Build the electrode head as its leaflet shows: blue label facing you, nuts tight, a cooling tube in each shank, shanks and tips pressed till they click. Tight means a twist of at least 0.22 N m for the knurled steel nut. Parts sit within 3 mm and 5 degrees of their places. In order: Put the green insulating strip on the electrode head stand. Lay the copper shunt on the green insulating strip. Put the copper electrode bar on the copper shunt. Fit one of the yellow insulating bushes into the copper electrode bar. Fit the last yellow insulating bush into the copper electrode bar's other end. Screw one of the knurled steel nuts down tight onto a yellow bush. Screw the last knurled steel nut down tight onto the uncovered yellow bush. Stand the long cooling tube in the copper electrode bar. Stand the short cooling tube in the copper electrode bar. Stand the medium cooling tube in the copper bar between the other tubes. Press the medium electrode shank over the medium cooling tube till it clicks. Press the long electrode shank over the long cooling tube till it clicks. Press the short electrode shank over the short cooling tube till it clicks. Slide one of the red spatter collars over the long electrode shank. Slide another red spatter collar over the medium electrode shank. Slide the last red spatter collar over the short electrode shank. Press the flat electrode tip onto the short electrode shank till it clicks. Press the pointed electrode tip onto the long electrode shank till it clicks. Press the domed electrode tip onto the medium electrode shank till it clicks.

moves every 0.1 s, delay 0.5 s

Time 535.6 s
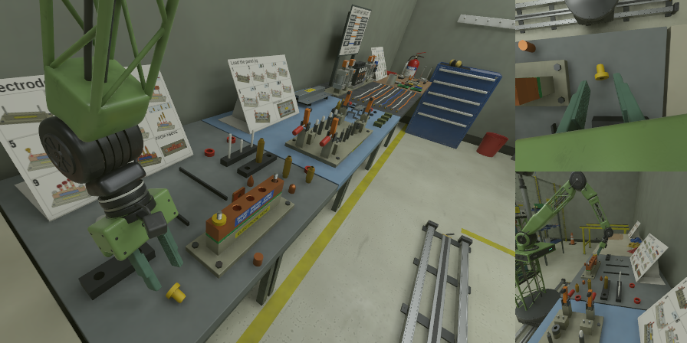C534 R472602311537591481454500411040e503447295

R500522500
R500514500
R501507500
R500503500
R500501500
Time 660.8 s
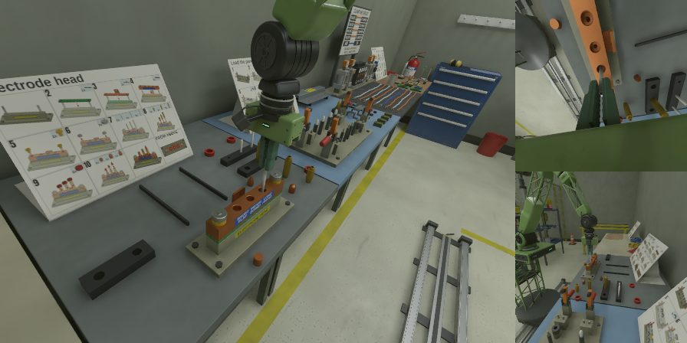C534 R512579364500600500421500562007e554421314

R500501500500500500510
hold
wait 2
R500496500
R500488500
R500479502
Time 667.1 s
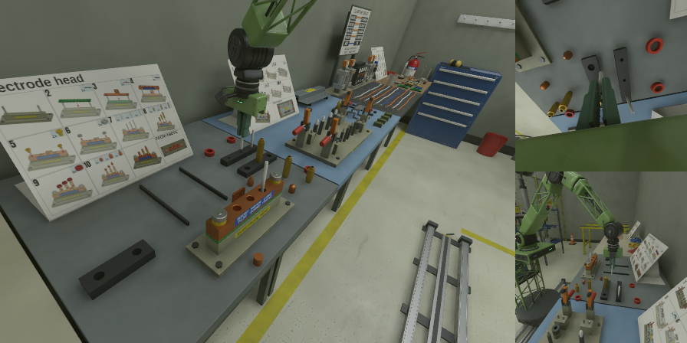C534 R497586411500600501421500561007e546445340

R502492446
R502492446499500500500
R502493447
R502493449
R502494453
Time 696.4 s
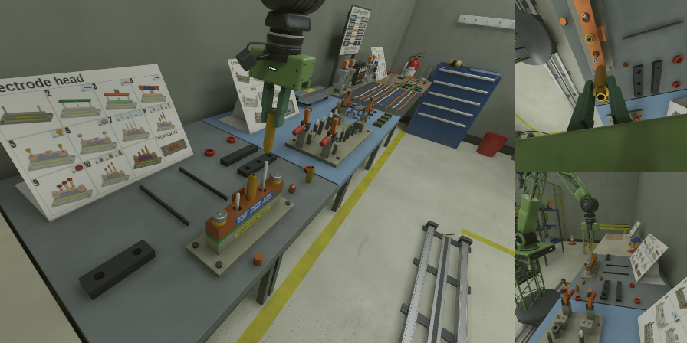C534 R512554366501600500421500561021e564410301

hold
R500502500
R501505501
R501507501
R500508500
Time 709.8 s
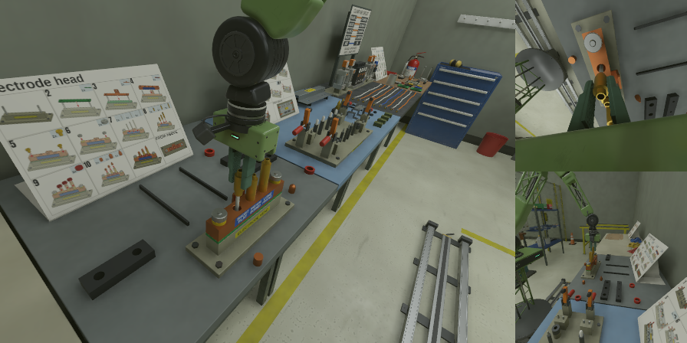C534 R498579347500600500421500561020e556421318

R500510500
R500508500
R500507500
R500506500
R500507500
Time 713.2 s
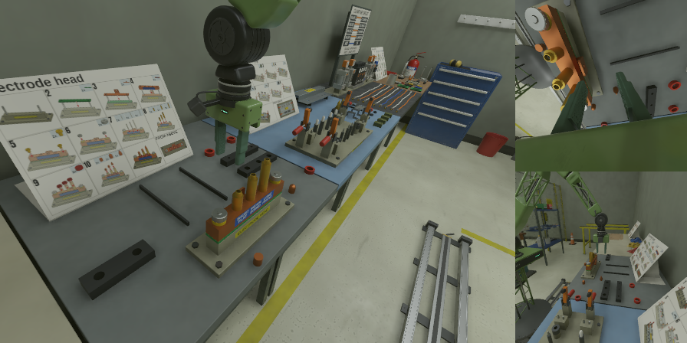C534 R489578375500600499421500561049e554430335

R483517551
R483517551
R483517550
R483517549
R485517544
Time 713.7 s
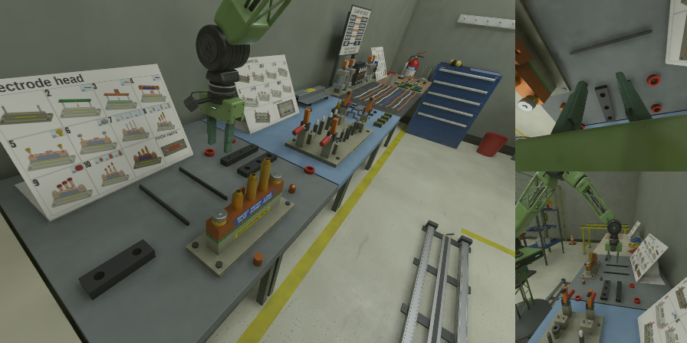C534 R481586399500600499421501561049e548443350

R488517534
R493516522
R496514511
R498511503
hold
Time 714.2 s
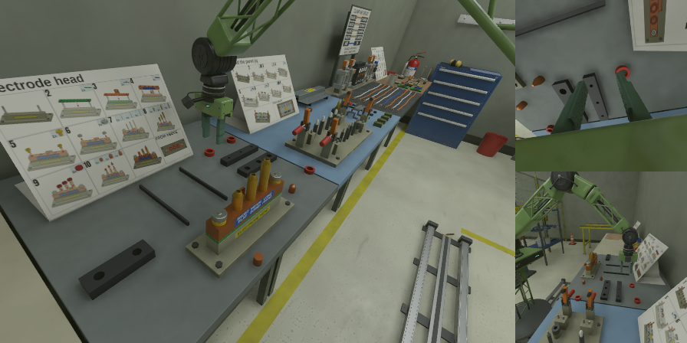C534 R473595427500600499421501561049e542462367

R500501500
hold
hold
R499505499
R499511499
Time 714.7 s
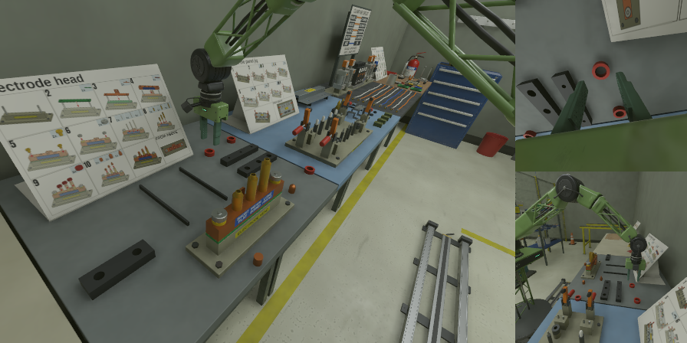C534 R469603437500600500421500561049e539473374

R500520499
R500523499
R500520500
R500513500
R501506500
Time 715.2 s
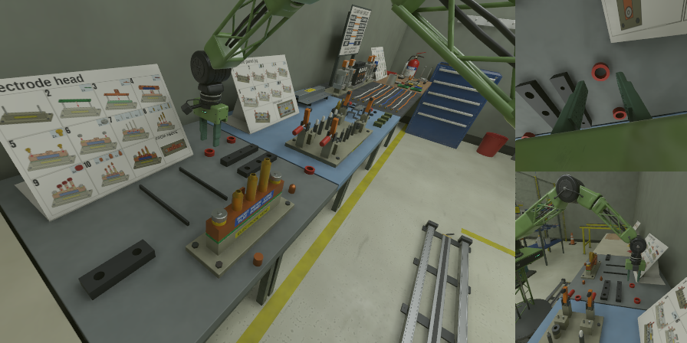C534 R469605437500600500421500561049e538474374

R500504500
hold
R500501500500501500460
R500500500500501500460
R500500500500500500460
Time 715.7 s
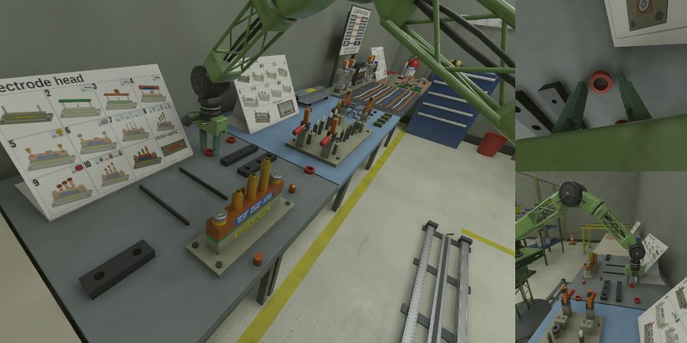C534 R469614437500600500421500561049e537479376

R500500500500500500460
hold
hold
R500499499
R501493498
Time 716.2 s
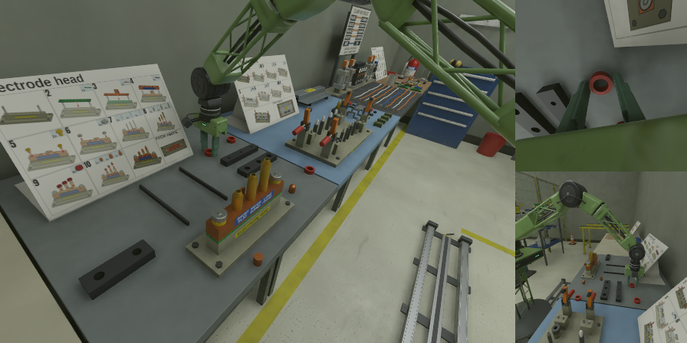C534 R469614437500600500421500562034e536479376

R503486495
R509481486
R514479476
R520476467
R524475462
R525474459
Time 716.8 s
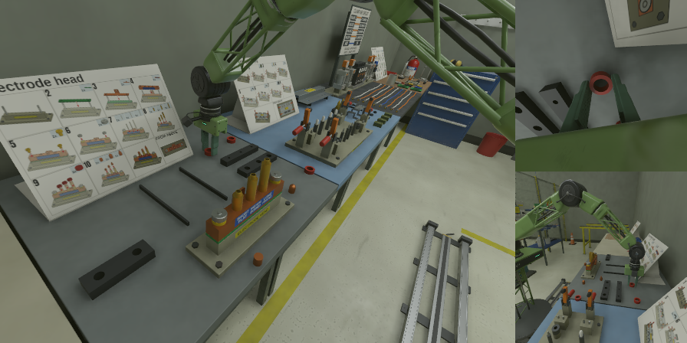C534 R470612436500600500421500562034e537477375

R525473459
R525473459
R526473459
R525474459
R525474459
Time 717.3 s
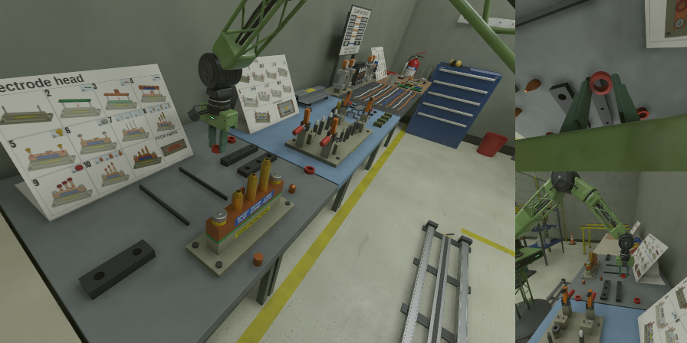C534 R480599418499600500421499562034e544457363

R525474459
R525474459
R525474459
R525474459
R524475461
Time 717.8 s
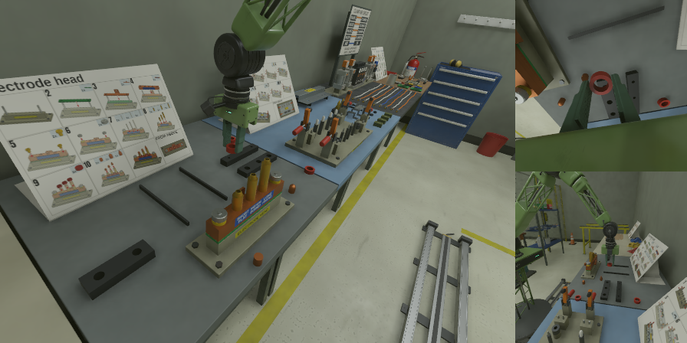C534 R493585396499600500421499562034e555436348

R521478465
R516486473
R512494481
R506503490
R503508495
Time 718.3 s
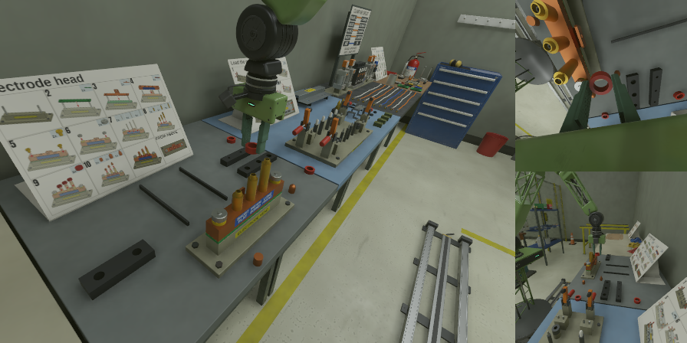C534 R505573376499600501421499562034e564422334

R500507499
hold
R500500500
hold
R500501500
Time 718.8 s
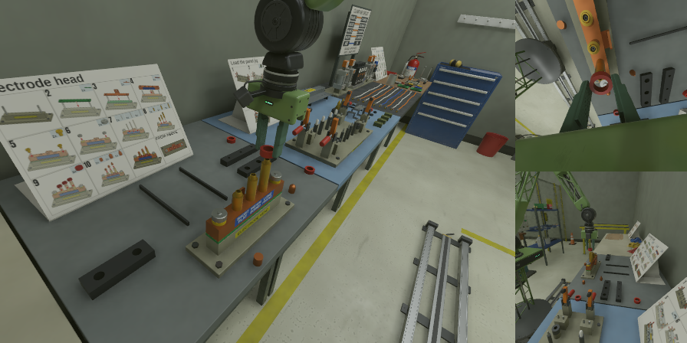C534 R512569365500600500421500562034e571415325

R500506500
R501510500
R500510500
R500506500
R500504500
R500504500
hold
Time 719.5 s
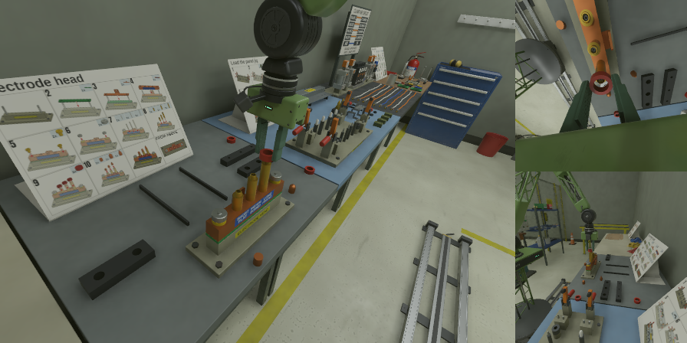C534 R512571365500600500421500562034e570416326

hold
hold
R500508500
R500518500
R500528501
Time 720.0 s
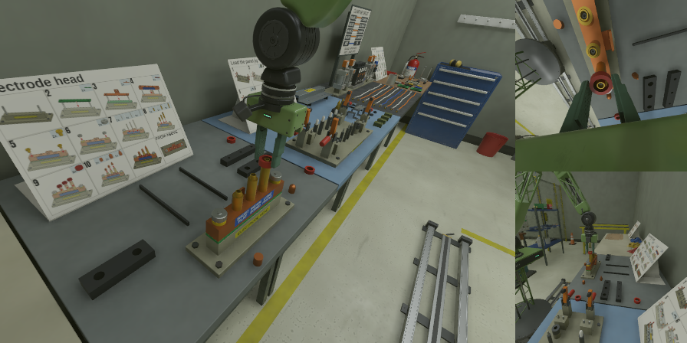C534 R512575365500600500421500562034e568417327

R500533500
R500530500
R500523500
R501513500
R500508500
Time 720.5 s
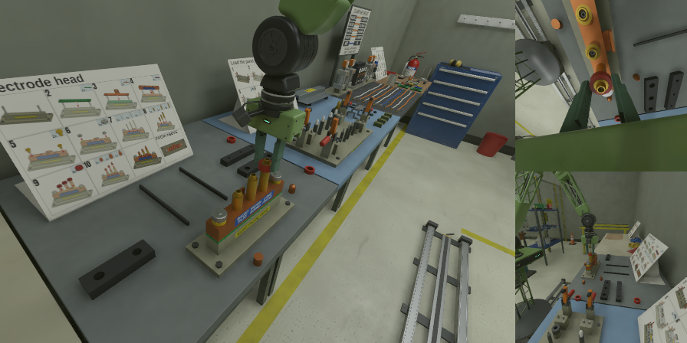C534 R512580365500600500421500562034e564421330

hold
hold
R500500500
hold
hold
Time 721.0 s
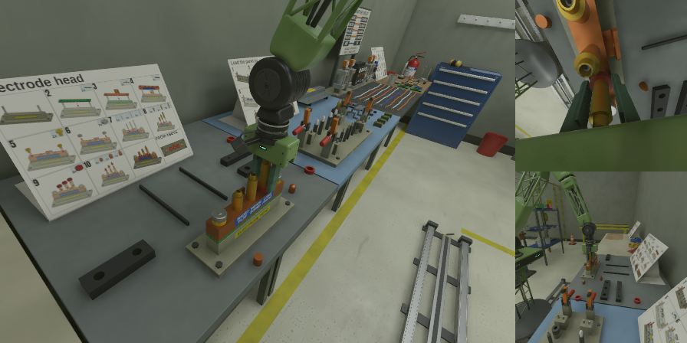C534 R512592365500600500421500562034e557427335

hold
R500500500500500500510
R500500500500500500507
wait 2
R500497500
R500491500
R501484502
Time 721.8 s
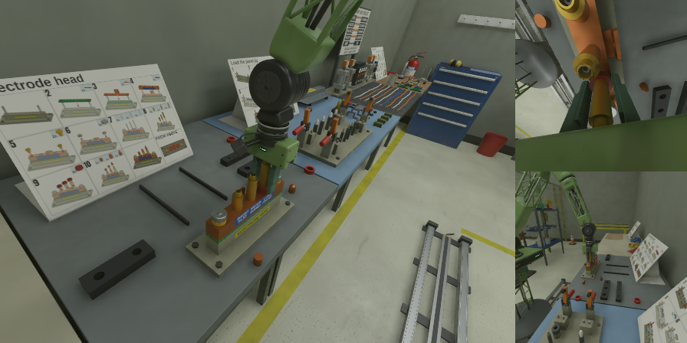C534 R512592365500600500421500562036e557427335

R505480507
R510483515500500500508
R517491525
R523500533
R528506539
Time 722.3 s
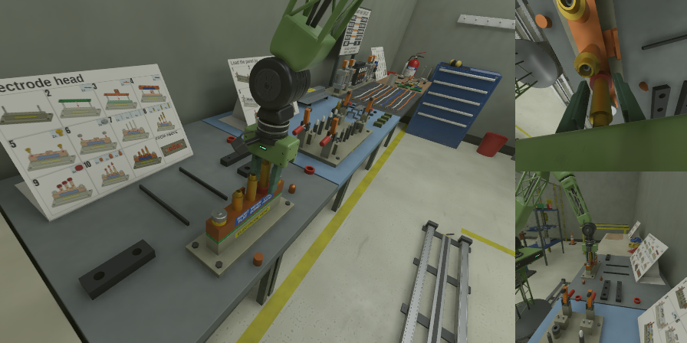C534 R512591365500600500421500562041e558426334

R530510542
R531512544
R531512544
R531512543
R530513543
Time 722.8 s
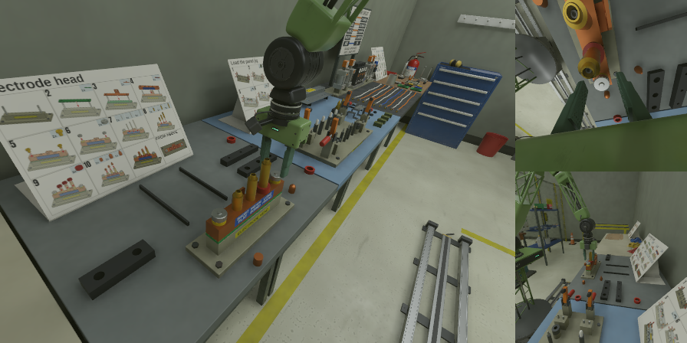C534 R520585377500600500421500562049e568423341

R530513543
R530513542
R529513541
R526512538
R521513529
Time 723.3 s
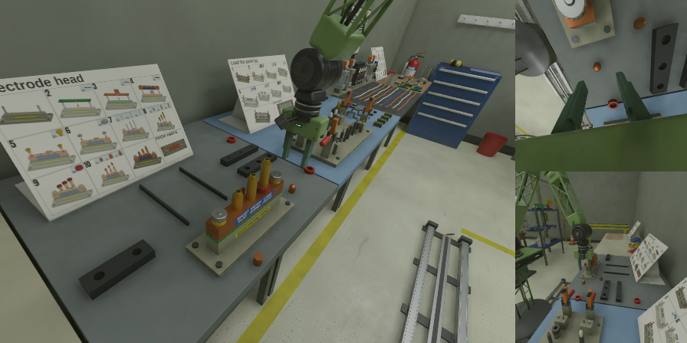C534 R538591400500600499421500562049e577428358

R514514520
R507514511
R503511504
R501506500
hold
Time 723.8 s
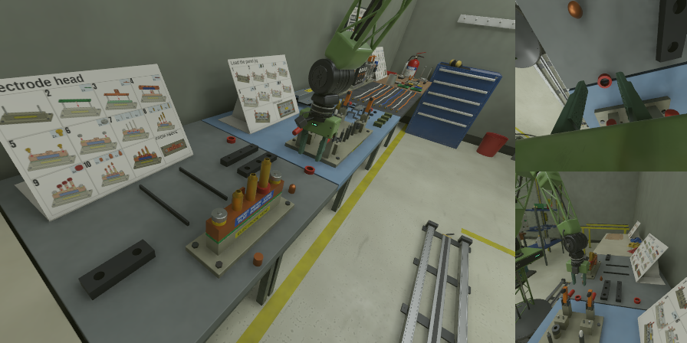C534 R553598421500600499421500562049e585435374

hold
hold
R500505499
R500511499
R500519499
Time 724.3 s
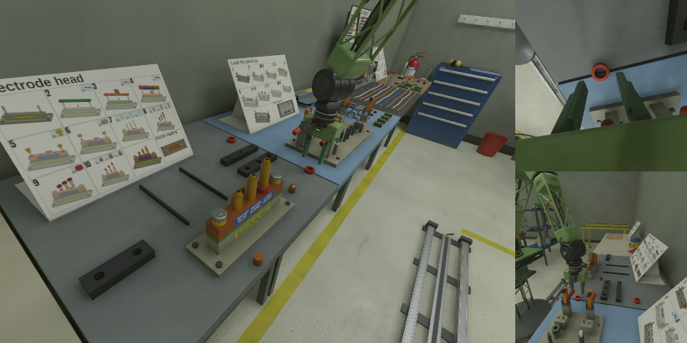C534 R556603425500600500421500562049e585438378

R500523500
R500520500
R500512500
R500506500
R500504500
hold
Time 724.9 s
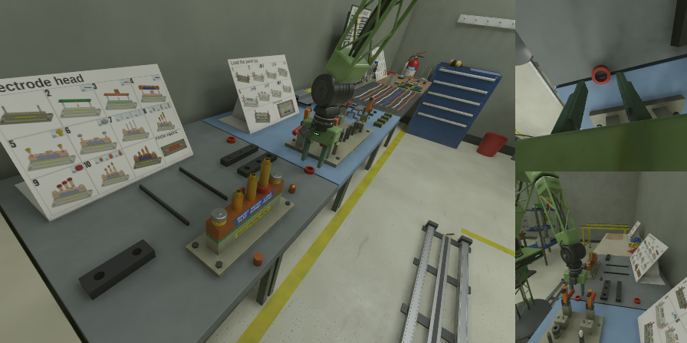C534 R556608424500600500421500562049e583441380

R500503500
R500503500500500500460
R499503500500500500460
R499502499499500500460
R499502499499500500461
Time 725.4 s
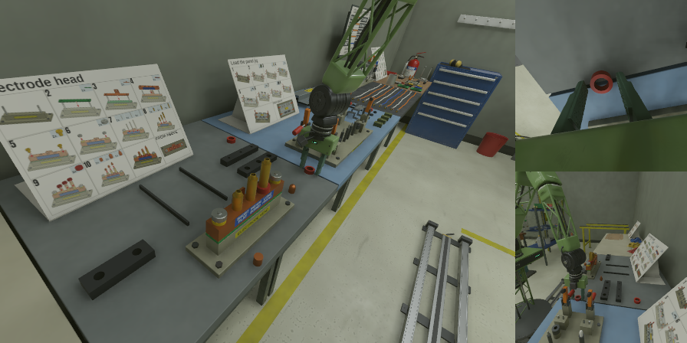C534 R556614424500600500421500562049e581445383

hold
hold
R499499499
R498492497
R493484491
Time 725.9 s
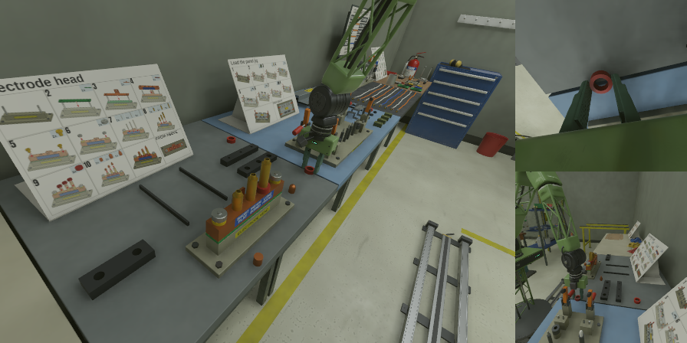C534 R556614424500600501421500562034e581445383

R487477481
R480474472
R476472466
R474471463
R473470462
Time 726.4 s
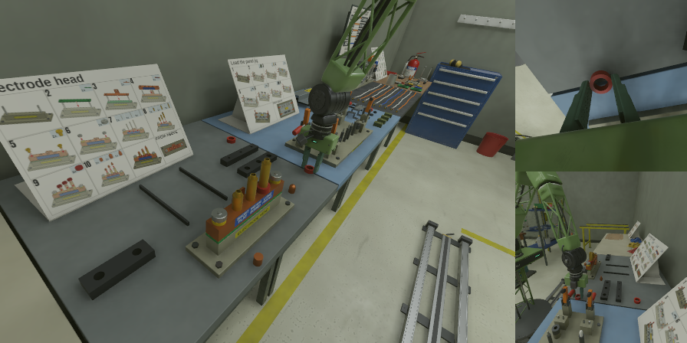C534 R555610423500600500421500562034e581443381

R472470462
R473470461
R473470461
R473470462
R472471463
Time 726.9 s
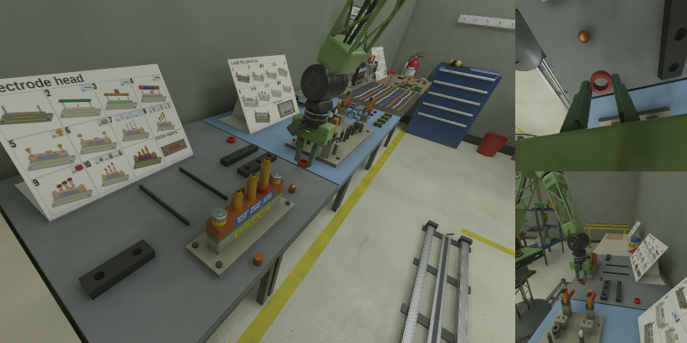C534 R543597407500600501421500562034e578433366

R472470462
R472472461
R472476460
R471483459
R471492459
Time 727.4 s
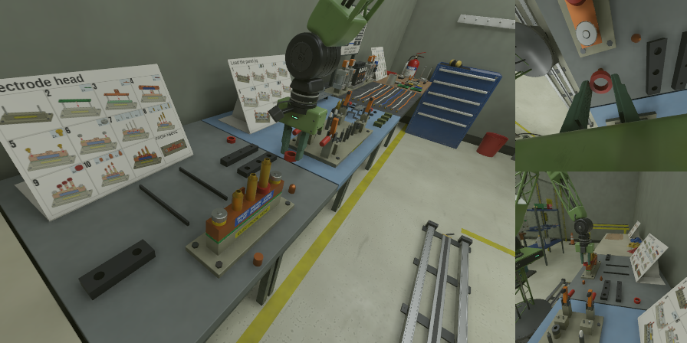C534 R528581387501600501421500562034e574422345

R474502465
R480511474
R488515484
R495516492
R498511497
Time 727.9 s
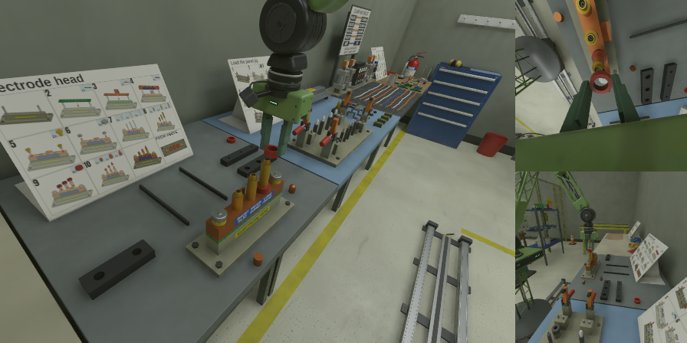C534 R511568363501600501421500562034e571414324

R499505500500499501500
R500501500
R501500500500500500500
hold
hold
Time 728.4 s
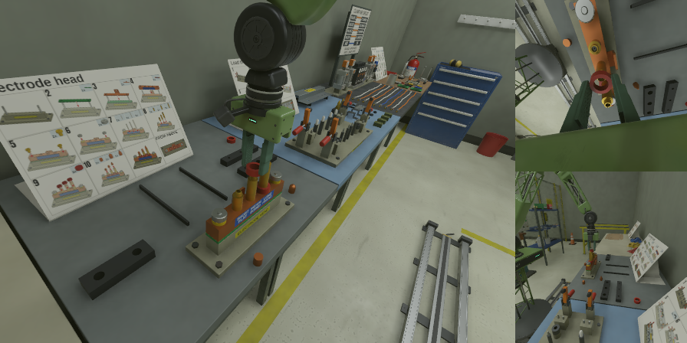C534 R505574356501600500421500562034e564417322

R500504500
R501508501
R500509501
R500506500
R500504500
R500504500
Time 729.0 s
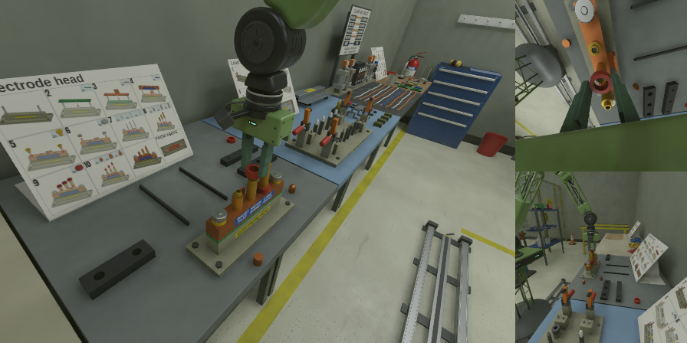C534 R505576356500600500421500561034e563418322

hold
hold
hold
hold
R500506500
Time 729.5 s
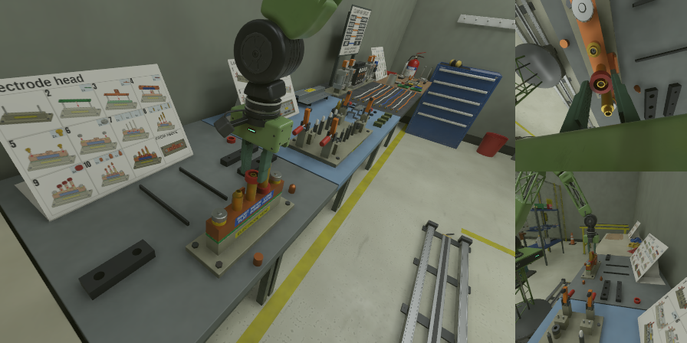C534 R505579356500600500421500561034e561420324

R501513500
R500521500
R500525500
R500522500
R500515500
R500509500
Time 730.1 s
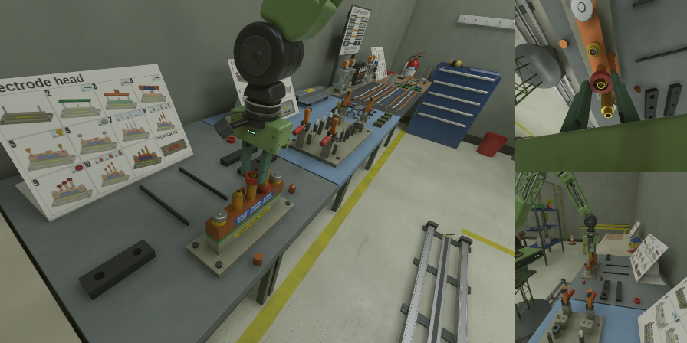C534 R505581356500600500421500561034e559421325

R500506500
hold
hold
R500500500
hold
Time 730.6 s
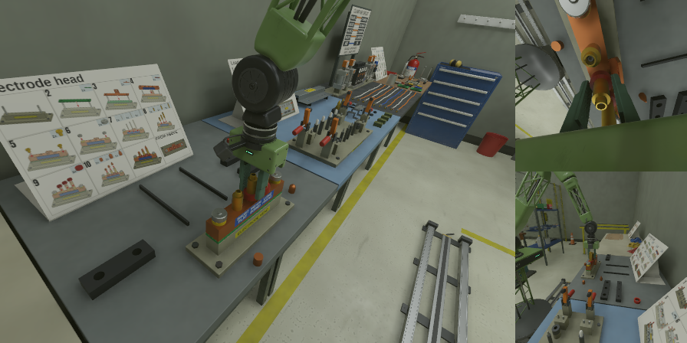C534 R505591356500600500421500561034e553427328

hold
hold
R500500500500500500510
R500500500500500500507
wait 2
R500497500
R500490500
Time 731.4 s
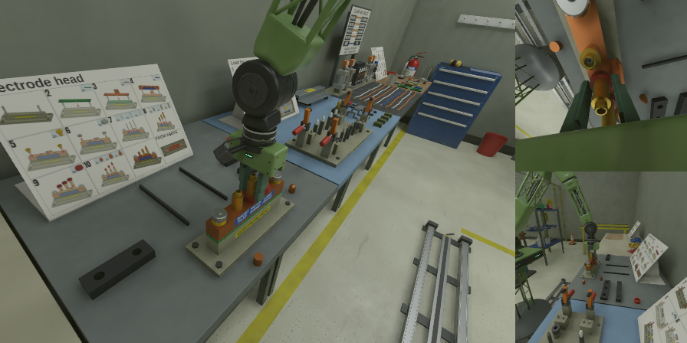C534 R505592356500600500421500561034e553427328

R500479501
R499465504
R498457511500500500508
R496455522
R494461531
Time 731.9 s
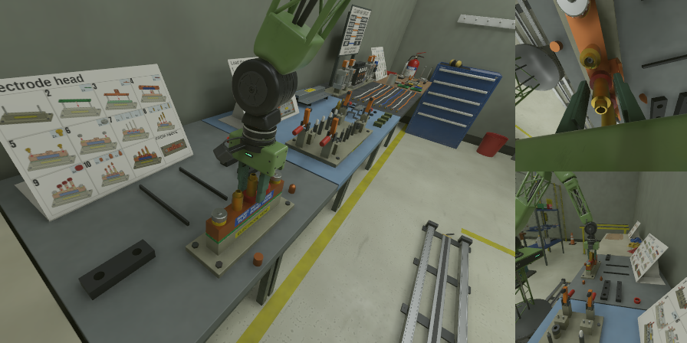C534 R505591356500600500421500561041e553427328

R493471538
R492483542
R491497546
R490509549
R490517550
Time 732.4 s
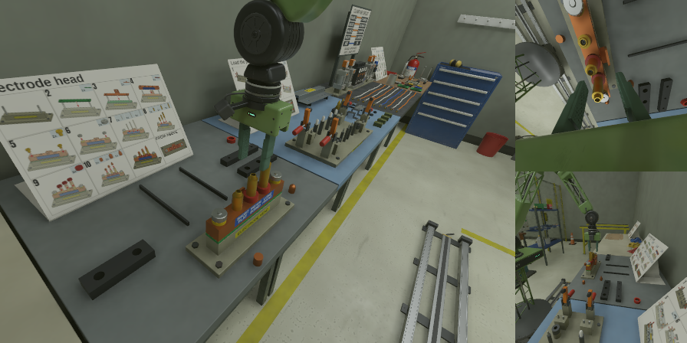C534 R503569365500600500421500561049e567417325

R490519551
R490520550
R490521550
R490521551
R490520551
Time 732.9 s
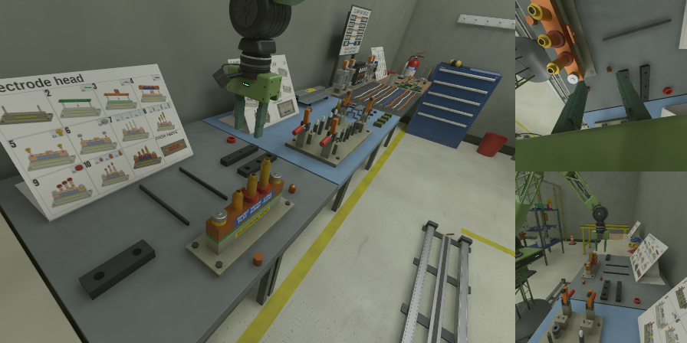C534 R499568389500600500421500561049e565424339

R490520550
R490520550
R490521550
R490521550
R490520551
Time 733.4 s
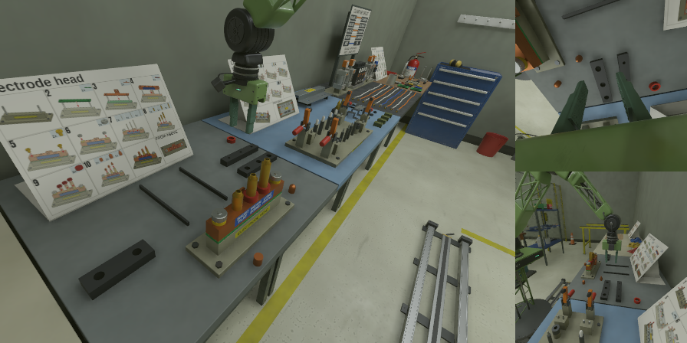C534 R494579417500600500421501561049e558440358

R490520550
R491520549
R491520545
R493519536
R495518525
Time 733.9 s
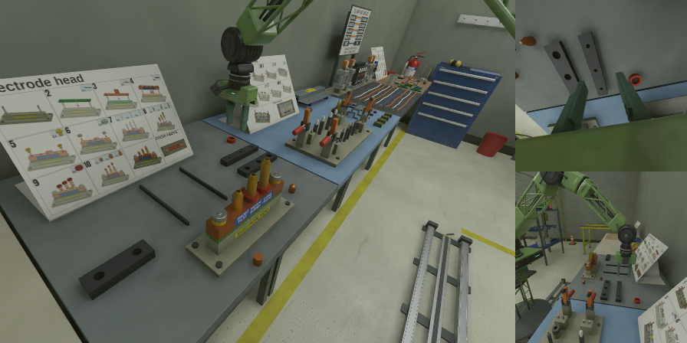C534 R490589441500600500421501561049e554455372

R497516513
R498512505
R500506500
hold
hold
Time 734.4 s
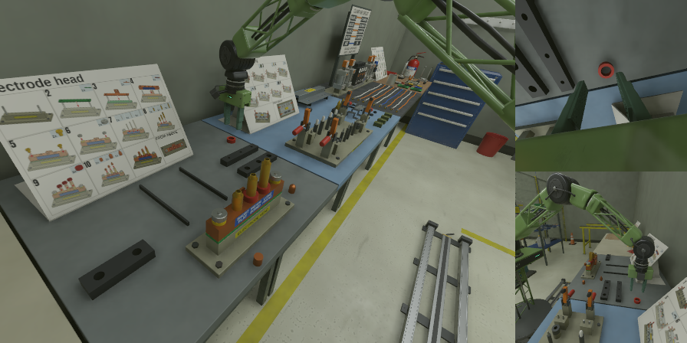C534 R486600465500600500421501561049e551478389

hold
R500506499
R500512498
R499519498
R499522499
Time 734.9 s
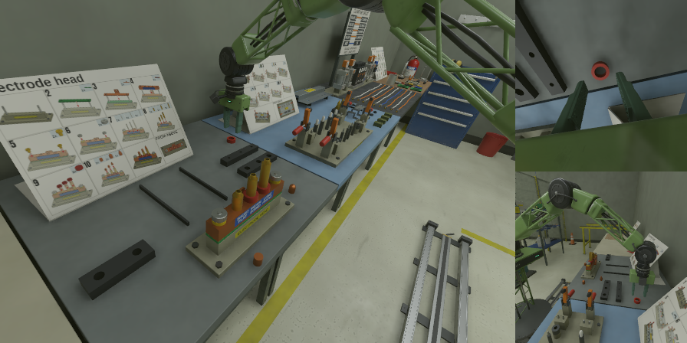C534 R486603466500600500421500561049e550481391

R500519500
R500514500
R500507500
R500504500
hold
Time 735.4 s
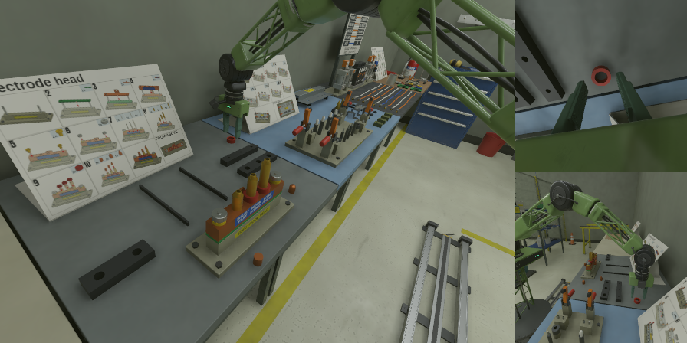C534 R486609466500600500421500561049e549483391

R500500500500500500460
R500500500500500500460
R500500500500500500460
R500500500500500500465
R500499499
